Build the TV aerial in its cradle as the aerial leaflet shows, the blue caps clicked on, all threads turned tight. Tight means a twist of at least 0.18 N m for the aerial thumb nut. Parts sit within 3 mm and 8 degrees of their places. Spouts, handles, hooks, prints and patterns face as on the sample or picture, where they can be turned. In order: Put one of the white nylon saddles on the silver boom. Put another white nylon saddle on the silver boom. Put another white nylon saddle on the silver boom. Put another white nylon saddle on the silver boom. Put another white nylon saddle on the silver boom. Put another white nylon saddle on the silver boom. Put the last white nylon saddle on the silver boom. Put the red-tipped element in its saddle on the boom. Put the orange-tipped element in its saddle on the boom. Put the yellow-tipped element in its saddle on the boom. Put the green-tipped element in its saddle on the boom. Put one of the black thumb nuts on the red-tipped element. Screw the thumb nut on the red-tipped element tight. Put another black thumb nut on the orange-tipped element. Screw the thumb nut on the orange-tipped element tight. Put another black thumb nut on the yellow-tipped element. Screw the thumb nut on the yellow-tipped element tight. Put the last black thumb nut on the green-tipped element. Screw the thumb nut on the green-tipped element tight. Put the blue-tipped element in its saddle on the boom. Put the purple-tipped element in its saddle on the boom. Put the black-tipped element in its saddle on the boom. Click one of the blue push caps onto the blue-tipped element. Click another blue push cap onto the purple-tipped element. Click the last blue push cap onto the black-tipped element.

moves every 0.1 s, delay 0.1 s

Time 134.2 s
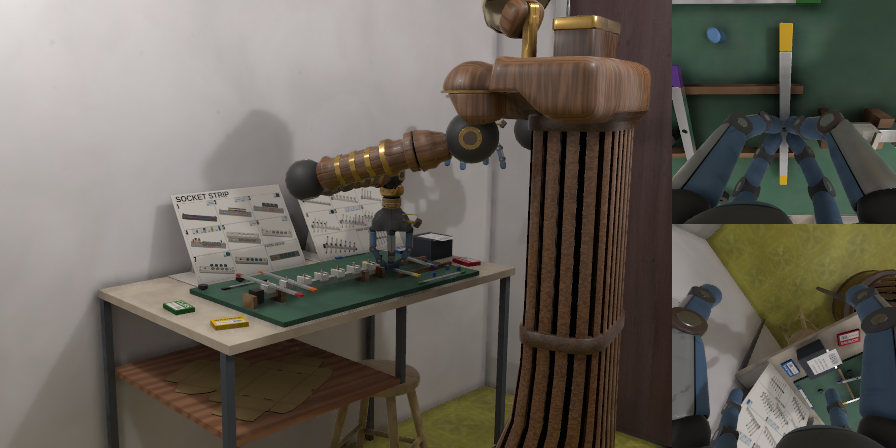C510 R626566939500600500446500416196t500390679i609500679m500609679r391500679e709480877 L541634816500600500496500400012t500515677i515499677m501484677r484501678e480558732

L500498498t500496498r507498496
L500490498
L499479498
L494466493
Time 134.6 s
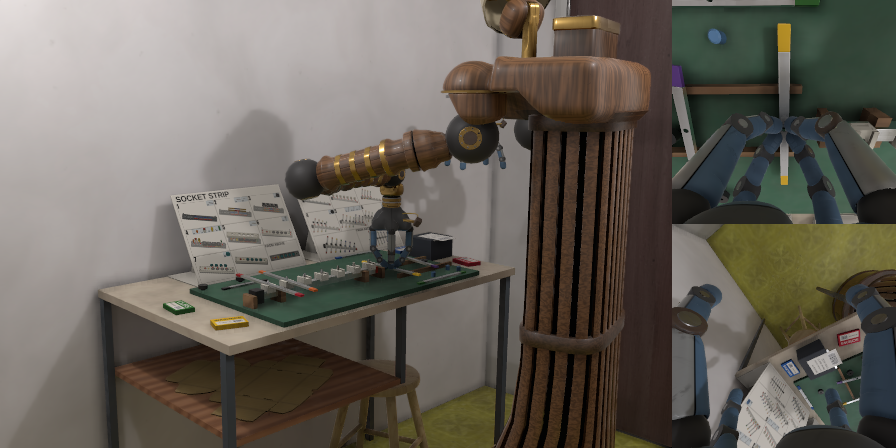C510 R626566939500600500446500416196t500390679i609500679m500609679r391500679e709480877 L541632816500600500496500400010t500514678i515498678m502485678r485502678e479557732

L487460486e490477487
L476464477e487478474
L468473470e486483462
L462483465e487489453
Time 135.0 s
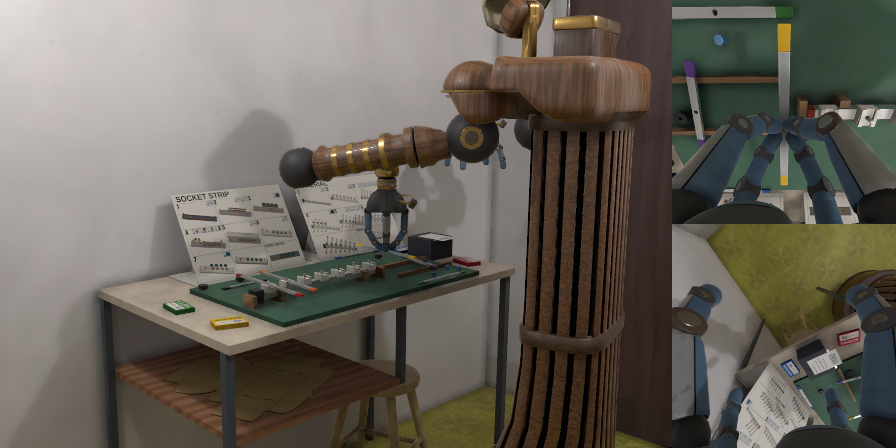C510 R627566940500600500446500416196t500390679i609500679m500609679r391500679e709479877 L535617811500600501496501400010t500514678i515498678m502485678r485503678e475549725

L460490463e490494449
L460495463e493496448
L461498463e496495449
L461500463e499496450
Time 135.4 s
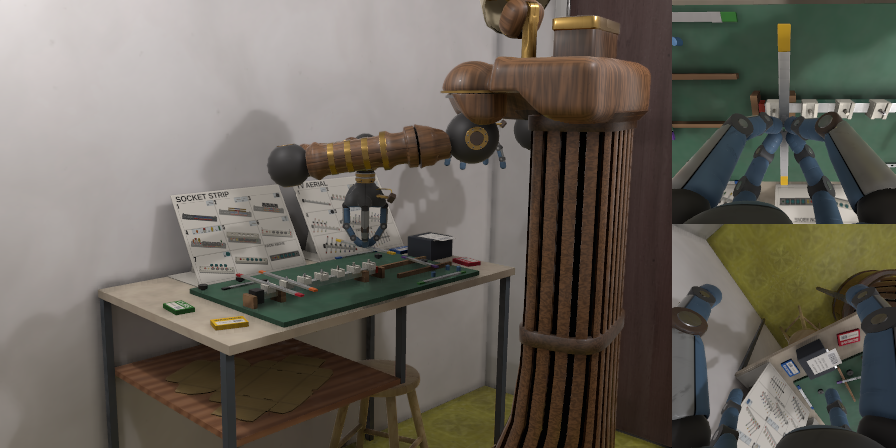C510 R626566939500600500446500416196t500390679i609500679m500609679r391500679e709480877 L520612797500600501496501400010t500514678i515498678m502485678r485503678e471546701

L461500463e502497452
L460500463e504496452
L460501463e506495453
L460502463
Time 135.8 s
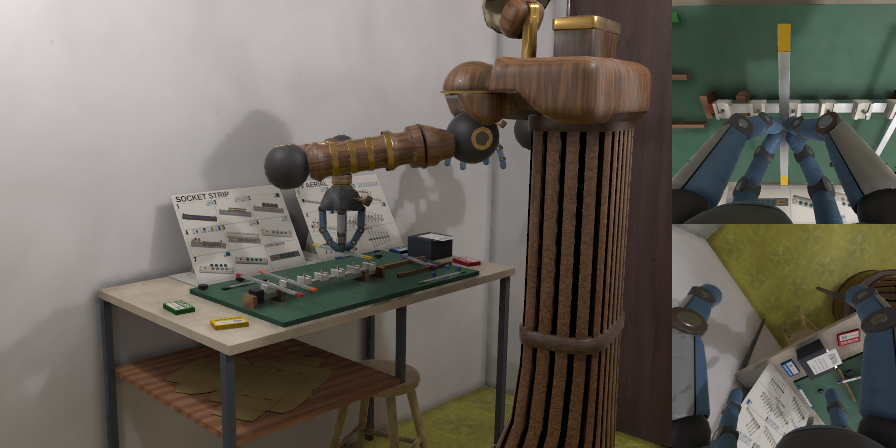C510 R626566939500600500446500416196t500390679i609500679m500609679r391500679e709480877 L501612779500600501496501400010t500514678i515498678m502485678r485503678e472544678

L461504464
L465507467
L470509471e510501472
L478508478e507499481
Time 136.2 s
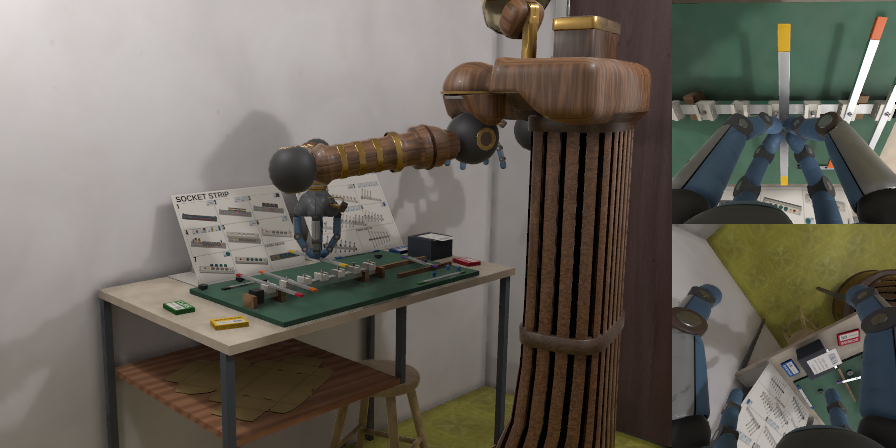C510 R626566939500600500446500416196t500390679i609500679m500609679r391500679e709480877 L484614763500600501496501400010t500514678i515498678m502485678r485503678e477544659

L485507486e504499489
L493504493
hold
hold
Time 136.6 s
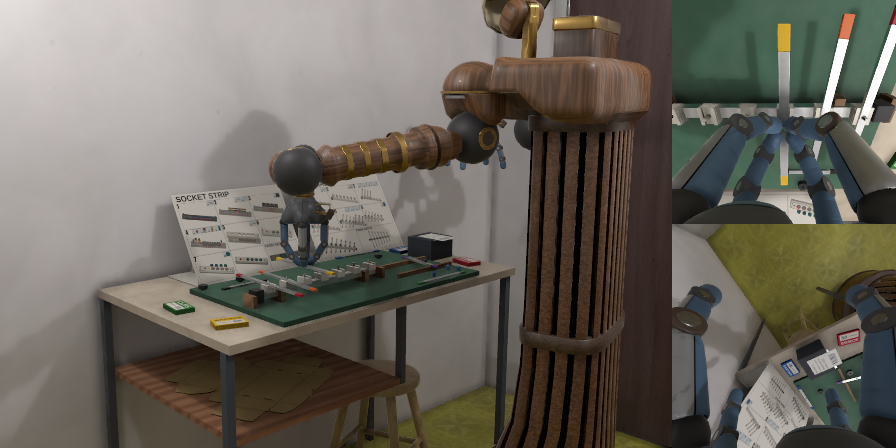C510 R626566939500600500446500416196t500390679i609500679m500609679r391500679e709480877 L477617757500600500496500400010t500514678i515498678m502485678r485503678e479544652

hold
L501500498
L501503498
L500505498
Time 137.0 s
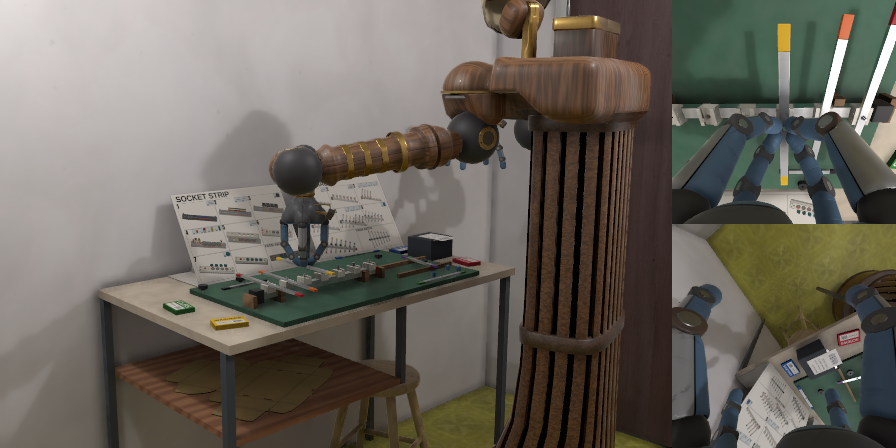C510 R626566939500600500446500416196t500390679i609500679m500609679r391500679e709480877 L477617756500600500496500400010t500514678i515498678m502485678r485503678e479544652

L500505498500501500500
L501505498
L501505499
L500505499
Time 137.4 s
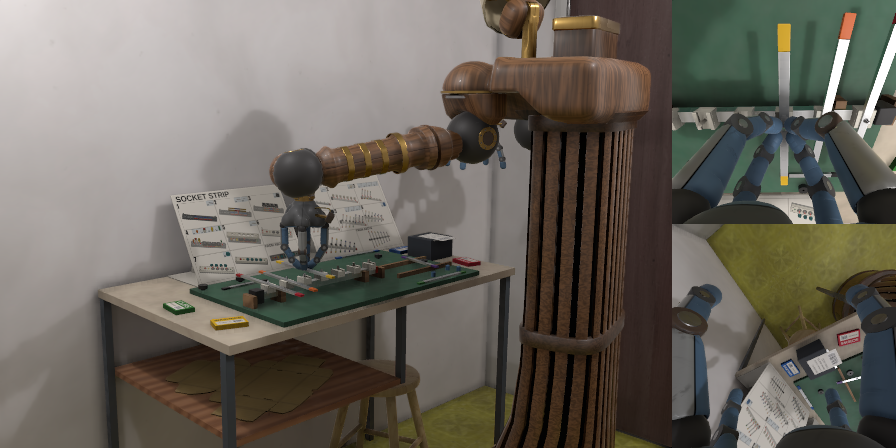C510 R626566939500600500446500416196t500390679i609500679m500609679r391500679e709480877 L477620756500600500495500400010t500514678i515498678m502485678r485503678e480545652

L500505499
L500505499
L501505498
L501505498
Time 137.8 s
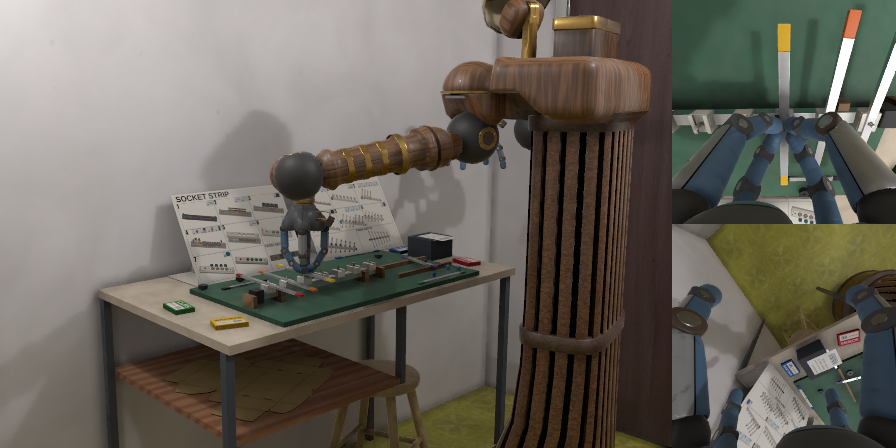C510 R626566939500600500446500416196t500390679i609500679m500609679r391500679e709480877 L477622756500600500495500400010t500514678i515498678m502485678r485503678e480547652

L500505499
Lt500499498i496502497m498504497r504497497
Lt500504500i503502500m498497500r497497500
Lt500509501i509502501m498491501r491497501
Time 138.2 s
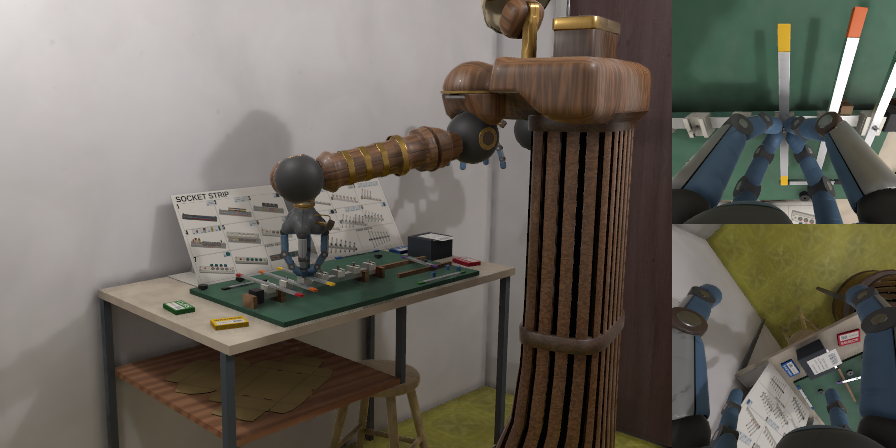C510 R626566939500600500446500416196t500390679i609500679m500609679r391500679e709480877 L477625756500600500495500400010t500515678i515498678m502485678r485503677e480548652

Lt500510502i510502502m498490502r490498502
hold
hold
Li501500500m500499500r499500500
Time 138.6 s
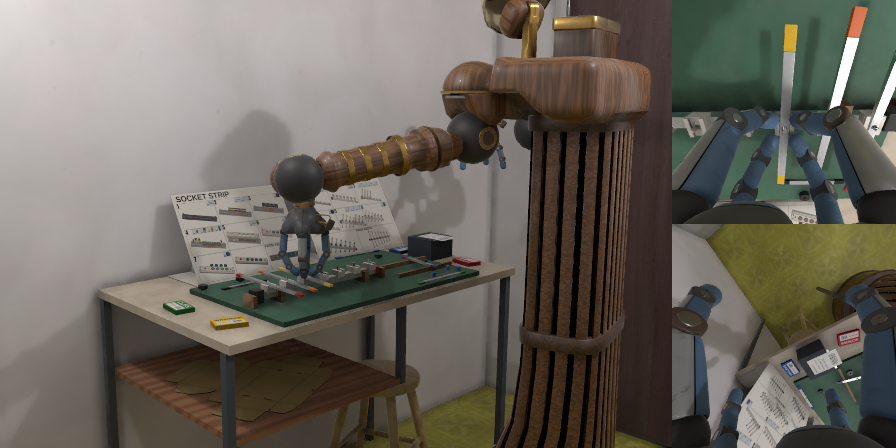C510 R626566939500600500446500416196t500390679i609500679m500609679r391500679e709480877 L477624756500600500495500400029t500525679i524500679m500476679r476500679e480548652

hold
hold
hold
L501499498500495500500
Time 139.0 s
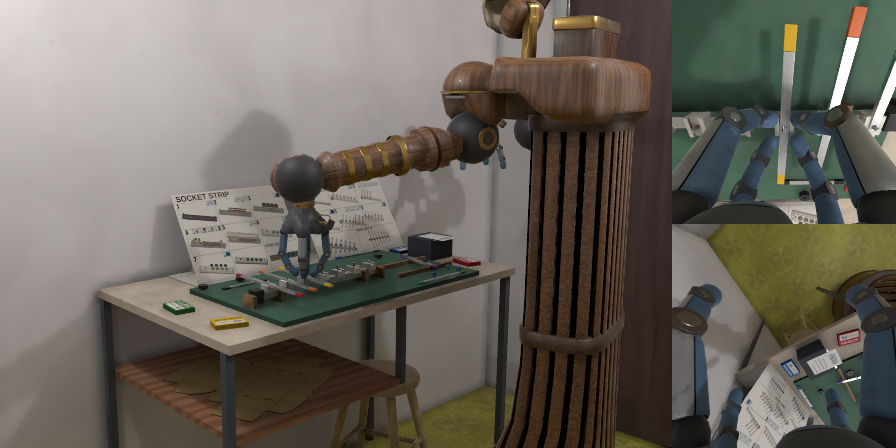C510 R626566939500600500446500416196t500390679i609500679m500609679r391500679e709480877 L477624756500600500495500400031t500525679i524500679m500475679r475500679e480548652

L501497498500491500500
L500489499
L503480500500501500500
L514475504500509500500e494483508
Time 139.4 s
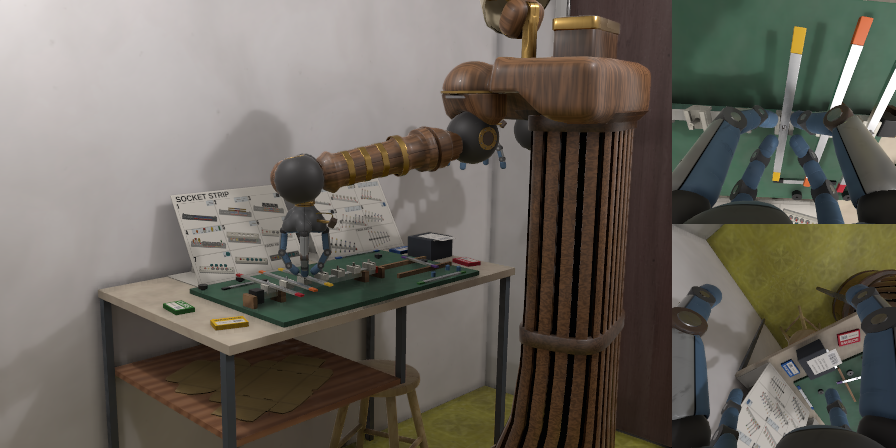C510 R626566939500600500446500416196t500390679i609500679m500609679r391500679e709480877 L477622756500600500503500400031t500525679i524500679m500475679r475500679e480548652

L527475510500516500500
L536481514500518500500
L540488516500519499500
L541494516500519499500
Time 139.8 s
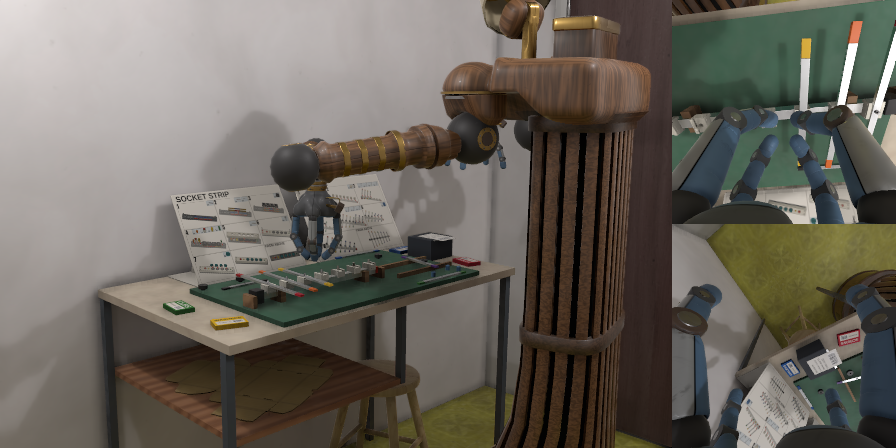C510 R626566939500600500446500416196t500390679i609500679m500609679r391500679e709480877 L487612761499600500483500401031t500525679i524500679m500475679r475500679e477542657

L542496517500518500500e491499532
L543498517500518500500e491498534
L543499516500519499500e492498535
L542500516500519499500
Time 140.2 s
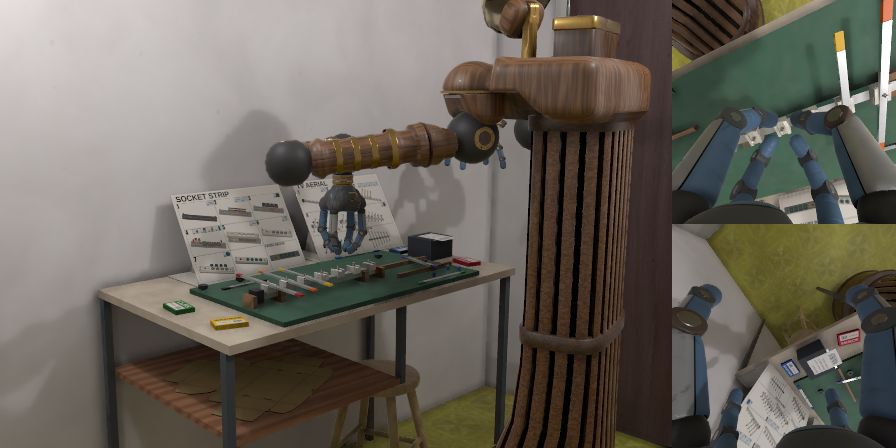C510 R626566939500600500446500416196t500390679i609500679m500609679r391500679e709480877 L505610769499600500456499410031t500525679i524500679m500475679r475500679e473541670

L542500516500518499500
L542499517501518499500
L543499517501519499500
L542500516500519500500
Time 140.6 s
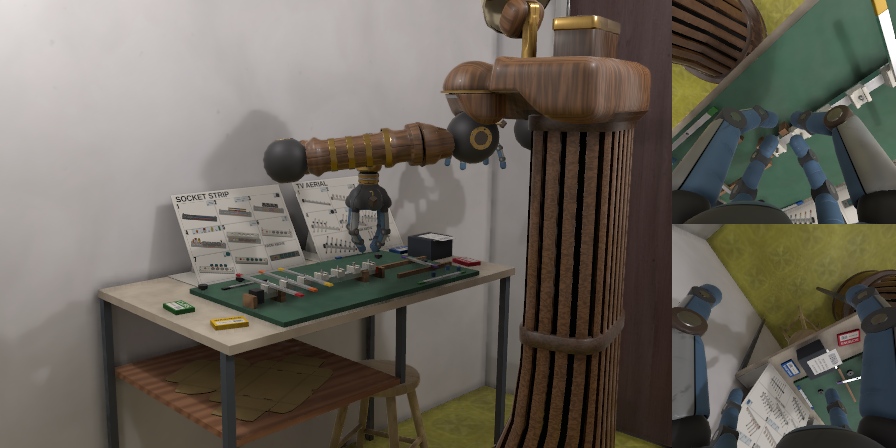C510 R626566939500600500446500416196t500390679i609500679m500609679r391500679e709480877 L524610777500600500432500426031t500525679i524500679m500475679r475500679e470542688

L542500516500518500500e502498550
L543499516500518499500
L543499516501519499500
L542501517501519499500
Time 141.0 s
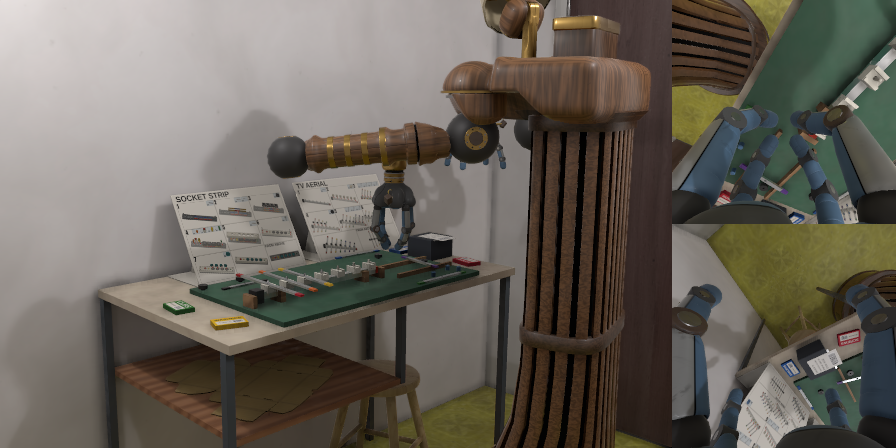C510 R626566939500600500446500416196t500390679i609500679m500609679r391500679e709480877 L540611784499600499416499445031t500525679i524500679m500475679r475500679e471541711

L542502517500518500500
L542503516500518500500
L542504516501518499500e519503547
L540506515501518499500e520501544
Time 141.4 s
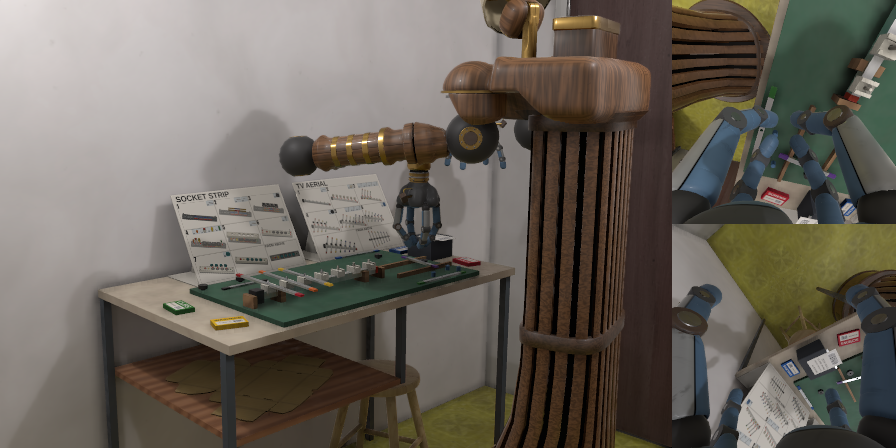C510 R626566939500600500446500416196t500390679i609500679m500609679r391500679e709480877 L561611794499600499403499475031t500525679i524500679m500475679r475500679e477543734

L536508513501517499500
L528508510500513499500
L518507506500508500500
L509504502501504500500
